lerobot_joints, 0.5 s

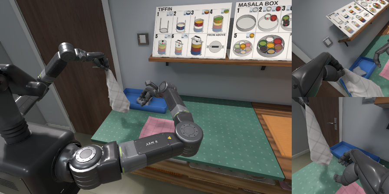R joints 92 59 -80 86 123 -52 2, 560 -212 971, -19 58 -79, 90 42 9, 40, tips 15 19 124, 21 74 125, 4 74 125, -12 75 121, -28 77 109. L joints 98 21 -51 92 58 -79 38, 580 -3 1168, 30 -27 -92, -82 42 -39, 0, tips 17 -43 124, 18 -54 127, 4 -43 123, -12 -47 122, -27 -49 109. Torso joints 218. Base. Camera -157 -491 1509, 79 28 -55, 29 -96 -7
{"right_j1.pos": 91.6, "right_j2.pos": 59.2, "right_j3.pos": -80.0, "right_j4.pos": 86.3, "right_j5.pos": 122.8, "right_j6.pos": -52.1, "right_j7.pos": 2.1, "right_grip.pos": 42, "right_thumb_x.pos": 15.1, "right_thumb_y.pos": 19.1, "right_thumb_z.pos": 124.5, "right_index_x.pos": 20.9, "right_index_y.pos": 74.2, "right_index_z.pos": 125.5, "right_middle_x.pos": 3.9, "right_middle_y.pos": 74.4, "right_middle_z.pos": 125.0, "right_ring_x.pos": -12.4, "right_ring_y.pos": 74.8, "right_ring_z.pos": 121.4, "right_little_x.pos": -27.7, "right_little_y.pos": 76.6, "right_little_z.pos": 109.0, "left_j1.pos": 98.0, "left_j2.pos": 20.8, "left_j3.pos": -51.2, "left_j4.pos": 92.5, "left_j5.pos": 58.1, "left_j6.pos": -78.7, "left_j7.pos": 37.7, "left_grip.pos": 0, "left_thumb_x.pos": 17.0, "left_thumb_y.pos": -42.6, "left_thumb_z.pos": 124.0, "left_index_x.pos": 18.2, "left_index_y.pos": -54.4, "left_index_z.pos": 126.6, "left_middle_x.pos": 4.2, "left_middle_y.pos": -43.4, "left_middle_z.pos": 123.4, "left_ring_x.pos": -12.3, "left_ring_y.pos": -47.2, "left_ring_z.pos": 121.5, "left_little_x.pos": -27.3, "left_little_y.pos": -49.0, "left_little_z.pos": 109.3, "t1.pos": 218.0, "forward.pos": 0.0, "left.pos": 0.0, "turn_left.pos": 0.0}

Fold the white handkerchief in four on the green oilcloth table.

{"right_j1.pos": 91.7, "right_j2.pos": 59.3, "right_j3.pos": -80.0, "right_j4.pos": 86.4, "right_j5.pos": 122.7, "right_j6.pos": -52.0, "right_j7.pos": 2.2, "right_grip.pos": 41, "right_thumb_x.pos": 14.8, "right_thumb_y.pos": 18.9, "right_thumb_z.pos": 124.6, "right_index_x.pos": 21.3, "right_index_y.pos": 74.1, "right_index_z.pos": 125.5, "right_middle_x.pos": 4.1, "right_middle_y.pos": 74.6, "right_middle_z.pos": 125.2, "right_ring_x.pos": -12.5, "right_ring_y.pos": 74.6, "right_ring_z.pos": 121.6, "right_little_x.pos": -27.7, "right_little_y.pos": 76.7, "right_little_z.pos": 108.9, "left_j1.pos": 98.0, "left_j2.pos": 20.9, "left_j3.pos": -51.2, "left_j4.pos": 92.5, "left_j5.pos": 58.1, "left_j6.pos": -78.7, "left_j7.pos": 37.7, "left_grip.pos": 0, "left_thumb_x.pos": 17.4, "left_thumb_y.pos": -65.4, "left_thumb_z.pos": 113.7, "left_index_x.pos": 19.5, "left_index_y.pos": -35.3, "left_index_z.pos": 119.0, "left_middle_x.pos": 4.7, "left_middle_y.pos": -40.5, "left_middle_z.pos": 121.7, "left_ring_x.pos": -12.3, "left_ring_y.pos": -47.2, "left_ring_z.pos": 121.5, "left_little_x.pos": -27.1, "left_little_y.pos": -49.4, "left_little_z.pos": 109.2, "t1.pos": 218.0, "forward.pos": 0.0, "left.pos": 0.0, "turn_left.pos": 0.0}
